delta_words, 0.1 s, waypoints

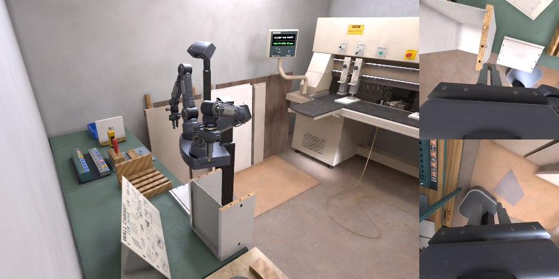R -306 864 2075, 0 100 0, 50 0 87, 34. L -7 591 1066, -3 98 -21, -68 13 72, 6. Base. Camera 946, 0 43 90, 100 1 0

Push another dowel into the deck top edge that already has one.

R near 1 tipaway 0 L right 21 down 3 near 19 tipaway 7 cw 5 tipright 2 close 6 B500500500
